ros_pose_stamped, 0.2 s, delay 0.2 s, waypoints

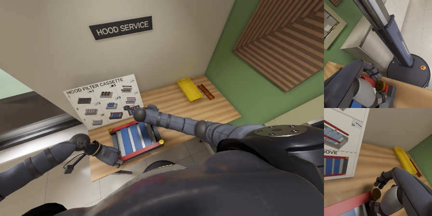R 477 -56 85, 0 0 -100, 76 -65 0, 36, tips 15 21 124, 24 72 125, 6 73 125, -10 41 61, -22 40 55. L 258 204 85, 0 0 -100, 65 76 0, 36, tips 16 -21 124, 24 -72 125, 6 -72 125, -10 -41 61, -22 -40 56. Base. Head -18 58. Camera 116 -21 746, 50 -16 -85, -31 -95 0
right_pose: {position: {x: 0.4766, y: -0.0559, z: 0.0849}, orientation: {x: -0.909, y: -0.416, z: -0.002, w: 0.002}}
right_gripper: {position: 0.0365}
right_thumb: {thumb_x: 0.0148, thumb_y: 0.0206, thumb_z: 0.1243}
right_index: {index_x: 0.0236, index_y: 0.0716, index_z: 0.1254}
right_middle: {middle_x: 0.0065, middle_y: 0.0726, middle_z: 0.1250}
right_ring: {ring_x: -0.0097, ring_y: 0.0409, ring_z: 0.0613}
right_little: {little_x: -0.0218, little_y: 0.0399, little_z: 0.0546}
left_pose: {position: {x: 0.2584, y: 0.2035, z: 0.0848}, orientation: {x: -0.347, y: -0.938, z: -0.001, w: 0.000}}
left_gripper: {position: 0.0356}
left_thumb: {thumb_x: 0.0159, thumb_y: -0.0214, thumb_z: 0.1241}
left_index: {index_x: 0.0238, index_y: -0.0722, index_z: 0.1254}
left_middle: {middle_x: 0.0055, middle_y: -0.0717, middle_z: 0.1248}
left_ring: {ring_x: -0.0104, ring_y: -0.0409, ring_z: 0.0614}
left_little: {little_x: -0.0221, little_y: -0.0403, little_z: 0.0555}
base: {forward: 0.0000, left: 0.0000, turn_left: 0.000}
head: {pan: -0.315, tilt: 1.013}

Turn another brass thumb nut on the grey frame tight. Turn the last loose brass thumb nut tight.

right_pose: {position: {x: 0.4760, y: -0.0565, z: 0.0849}, orientation: {x: -0.866, y: -0.501, z: -0.001, w: 0.002}}
right_gripper: {position: 0.0329}
right_thumb: {thumb_x: 0.0149, thumb_y: 0.0221, thumb_z: 0.1243}
right_index: {index_x: 0.0236, index_y: 0.0705, index_z: 0.1254}
right_middle: {middle_x: 0.0064, middle_y: 0.0716, middle_z: 0.1254}
right_ring: {ring_x: -0.0098, ring_y: 0.0410, ring_z: 0.0631}
right_little: {little_x: -0.0217, little_y: 0.0398, little_z: 0.0560}
left_pose: {position: {x: 0.2587, y: 0.2033, z: 0.0847}, orientation: {x: -0.344, y: -0.939, z: 0.000, w: 0.002}}
left_gripper: {position: 0.0360}
left_thumb: {thumb_x: 0.0158, thumb_y: -0.0208, thumb_z: 0.1239}
left_index: {index_x: 0.0237, index_y: -0.0724, index_z: 0.1254}
left_middle: {middle_x: 0.0056, middle_y: -0.0719, middle_z: 0.1248}
left_ring: {ring_x: -0.0103, ring_y: -0.0410, ring_z: 0.0644}
left_little: {little_x: -0.0210, little_y: -0.0391, little_z: 0.0586}
base: {forward: -0.0001, left: 0.0000, turn_left: -0.001}
head: {pan: -0.318, tilt: 1.011}
